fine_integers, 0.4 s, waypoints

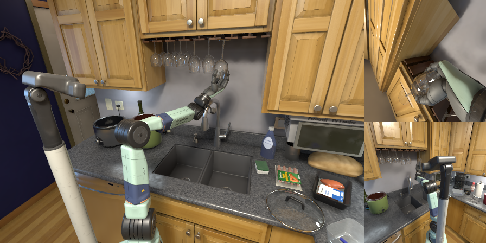R 549 226 1505, 17 -7 98, 97 16 -16, 61, tips 16 9 125, 21 84 125, 4 86 125, -12 83 121, -28 83 110. Camera -17 -574 1659, 36 84 -40, 91 -41 -4
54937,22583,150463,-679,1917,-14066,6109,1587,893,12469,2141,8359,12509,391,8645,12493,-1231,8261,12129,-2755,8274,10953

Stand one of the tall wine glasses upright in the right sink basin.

53372,17955,143161,3295,6316,-12990,4618,1489,3792,11969,2041,7059,12409,493,7744,12393,-1180,7852,12089,-2755,8279,10951
